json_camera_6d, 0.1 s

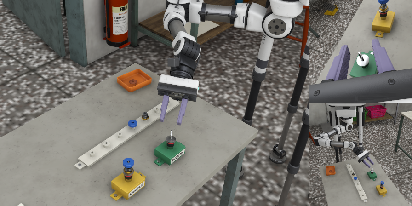R 46 43 1213, -23 89 -39, -97 -17 17, 38. Base. Camera 909, 4 -78 -62
{"arm": {"position": [0.046, 0.043, 1.213], "rotation": [-0.082, -0.419, -0.904, -0.970, -0.175, 0.168], "gripper": 0.038}, "base": [0.000, 0.000, 0.000]}

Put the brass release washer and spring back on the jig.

{"arm": {"position": [0.030, 0.022, 1.234], "rotation": [-0.163, -0.386, -0.908, -0.934, -0.237, 0.268], "gripper": 0.038}, "base": [0.000, 0.000, 0.000]}
